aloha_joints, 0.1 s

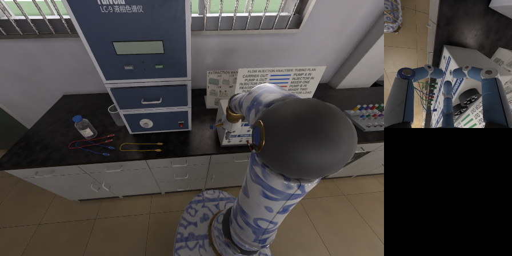R joints -42 4 -53 124 0 34 7, 472 -82 223, 33 -11 -94, 89 -28 35, 20, tips 0 -18 132, 16 9 133, -16 9 132. Torso joints 544. Base. Head -5 47. Camera 19 144 748, 68 -6 -73, -9 -100 0
[-0.732, 0.068, -0.921, 2.158, 0.003, 0.587, 0.126, 0.14, 0.000, -0.018, 0.132, 0.016, 0.009, 0.133, -0.016, 0.009, 0.132, 0.544, 0.000, 0.000, 0.000, -0.086, 0.821]

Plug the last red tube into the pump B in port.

[-0.866, 0.110, -0.861, 2.145, -0.092, 0.597, 0.468, 0.14, 0.000, -0.018, 0.133, 0.015, 0.009, 0.132, -0.016, 0.009, 0.132, 0.544, 0.000, 0.000, 0.000, -0.087, 0.821]
